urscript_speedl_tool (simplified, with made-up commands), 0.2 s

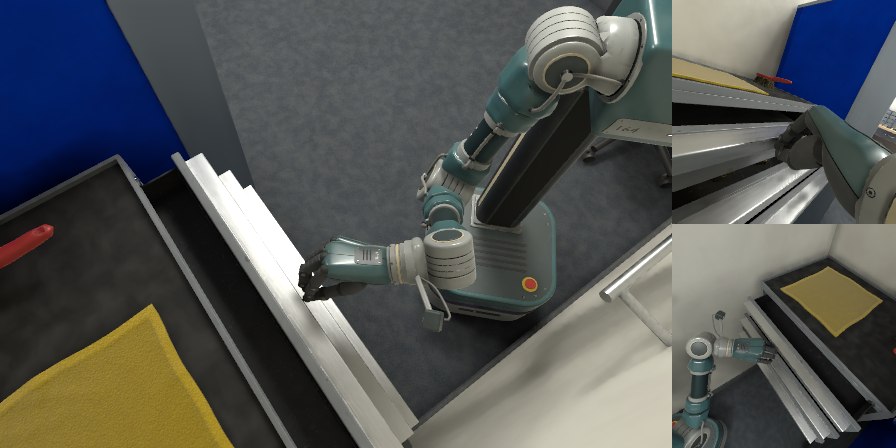R -39 709 193, -63 74 -22, -77 -58 25, 0, tips 14 41 124, 21 49 125, 4 52 125, -13 51 122, -28 53 109. Camera 962, 0 91 40, 100 0 0

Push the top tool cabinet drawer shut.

speedl(in_tool([0.057, 0.049, 0.066, 0.02, 0.03, 0.00]), a=5)
rq_move(255)
set_thumb([0.004, 0.033, -0.014])
set_index([-0.003, -0.016, -0.007])
set_middle([0.000, -0.013, -0.005])
set_ring([0.000, 0.000, 0.000])
set_little([0.000, 0.000, 0.000])
